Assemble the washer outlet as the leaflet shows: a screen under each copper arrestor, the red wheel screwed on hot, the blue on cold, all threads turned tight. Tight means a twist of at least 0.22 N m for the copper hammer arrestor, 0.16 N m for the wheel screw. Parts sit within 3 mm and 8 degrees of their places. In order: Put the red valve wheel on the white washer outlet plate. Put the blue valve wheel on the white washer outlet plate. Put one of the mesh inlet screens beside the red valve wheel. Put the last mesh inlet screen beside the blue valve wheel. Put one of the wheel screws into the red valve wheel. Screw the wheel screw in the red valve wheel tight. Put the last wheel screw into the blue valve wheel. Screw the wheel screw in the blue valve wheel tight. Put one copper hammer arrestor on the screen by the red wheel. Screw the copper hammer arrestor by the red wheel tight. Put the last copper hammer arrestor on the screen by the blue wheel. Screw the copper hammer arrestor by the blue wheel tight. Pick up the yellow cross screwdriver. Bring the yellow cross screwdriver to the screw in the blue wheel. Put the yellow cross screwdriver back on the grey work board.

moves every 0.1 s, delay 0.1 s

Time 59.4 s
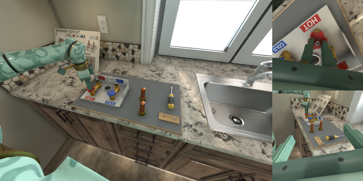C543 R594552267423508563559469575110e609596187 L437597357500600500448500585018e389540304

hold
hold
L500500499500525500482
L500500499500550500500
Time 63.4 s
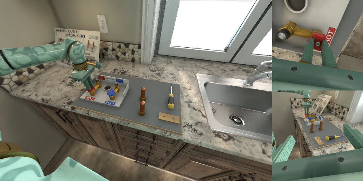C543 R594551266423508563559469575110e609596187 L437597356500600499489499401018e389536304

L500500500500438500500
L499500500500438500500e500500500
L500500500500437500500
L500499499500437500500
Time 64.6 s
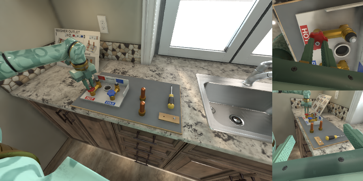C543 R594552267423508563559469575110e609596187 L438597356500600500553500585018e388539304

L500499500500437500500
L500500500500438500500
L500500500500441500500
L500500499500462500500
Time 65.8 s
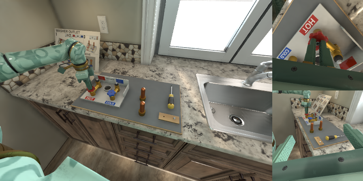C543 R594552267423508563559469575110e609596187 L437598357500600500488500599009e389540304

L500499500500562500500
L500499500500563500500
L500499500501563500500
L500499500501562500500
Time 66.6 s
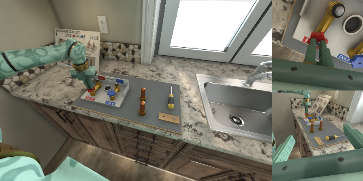C543 R594552267423508563559469575110e609596187 L437598356500600499599500489009e389538304

L500499500501563500500
L500499500501563500500
L500499500500563500500
L500499500500563500500
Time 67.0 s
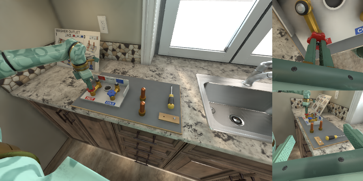C543 R594552267423508563559469575110e609596187 L437598356500600500553500415009e389537304

L500499500500563500500e500495501
L500499500500563500500
L500499500500562500500
L500499500500563500500
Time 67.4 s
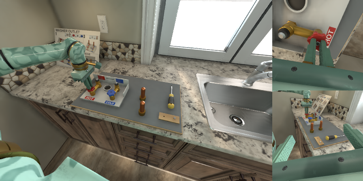C543 R594551266423508563559470575110e609596187 L437597356500600500467499406009e389535303

L500499500500559500500
L500499500500537500500
L500499500500514500500
hold
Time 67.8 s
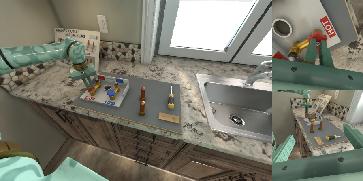C543 R594551266423508563559469575110e609596187 L437597356500600499411500454009e389535303

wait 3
L500498500
hold
hold
L500498500500476500510
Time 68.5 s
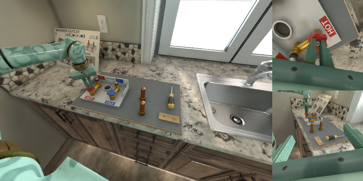C543 R594551266423508563559469575110e609596187 L437597356500600499410500456009e389535303

L500498500500451500509
L500498500500438500500e500499500
L500500499500437500500
L500500499500437500500
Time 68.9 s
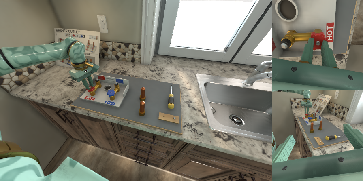C543 R594551267423508563559469575110e609596187 L437597357500600499457499410018e389535304

L499500499500437500500
L499499500500437500500
L500499500500437500500
L500500499500437500500
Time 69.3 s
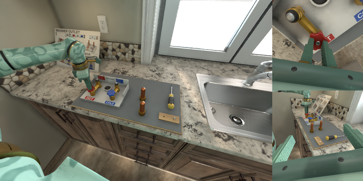C543 R594552267423508563559469575110e609596187 L437597356500600499544499410018e389536304

L500500499500437500500
L500500500500437500500e499500499
L500500500500437500500
L500499500500438500500
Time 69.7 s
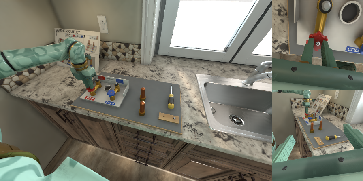C543 R594552267423508563559469575110e609596187 L437597357500600499598499479018e389538304

L500500499500438500500
L500499499500437500500
L500499500500438500500
L500500500500438500500
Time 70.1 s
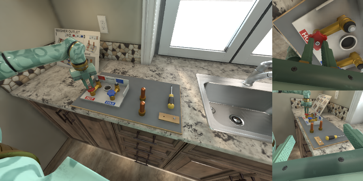C543 R594552267423508563559469575110e609596187 L437597356500600499578500563018e388539303

L500500500500437500500e499500499
L500500499500437500500
L500499499500437500500
L500499499500437500500
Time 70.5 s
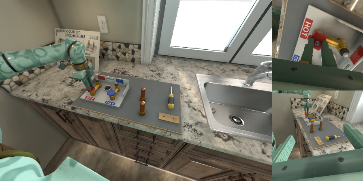C543 R594552267423508563559469575110e609596187 L437597356500600500499500600018e388539303

L500499500500442500500
L500500500500462500500
L500500500500485500500
hold
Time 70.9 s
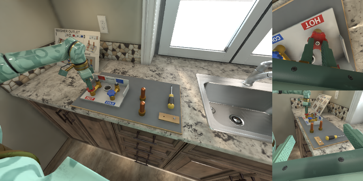C543 R594552267423508563559469575110e609596187 L437597357500600500438500578018e389541303

hold
L500500499500522500482
L500500499500544500500
L499500500500554500500
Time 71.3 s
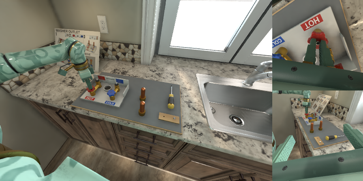C543 R594552267423508563559469575110e609596187 L437597357500600500454500589009e388541304

L499500500500555500500e499495499
L499500500500555500500
L499500500500555500500
L499500500500554501500
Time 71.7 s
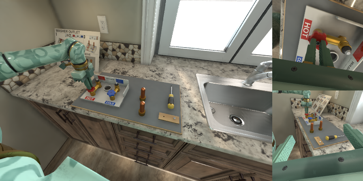C543 R594552267423508563559469575110e609596187 L437597357501600499530500595009e388539304

L500500500500554501500
L500500500500554500500
L500500500500555500500
L499500500501555500500
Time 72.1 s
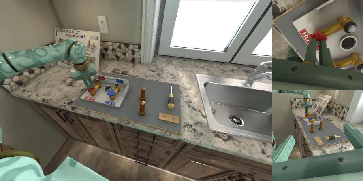C543 R594552267423508563559469575110e609596187 L437597356500600499588500547009e389539304

L500500500501554500500
L500500500500554500500e499495499
L500500500500555500500
L500500500500555500500
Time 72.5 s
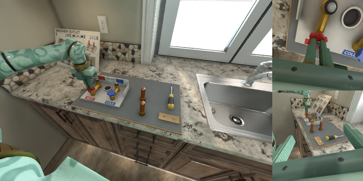C543 R594552267423508563559469575110e609596187 L437598357500600500596500471009e389538304

L500500500500554500500
L500500500500555500500
L500500500500555500500
L500500500500554500500
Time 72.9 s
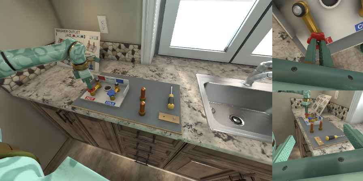C543 R594552267423508563559469575110e609596187 L437598357500600500547500412009e389537304

L500500500500555500500
L500500500500555500500
L500500500500554500500e500494501
L500500500500554500500
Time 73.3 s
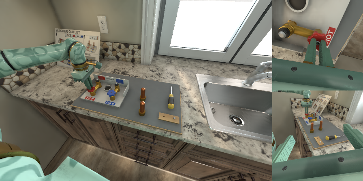C543 R594552267423508563559469575110e609596187 L437598357500600499471499404009e389537304

L500499500500553500500
L500499500500542500500
L500499500501529500500
L500499500501522500500
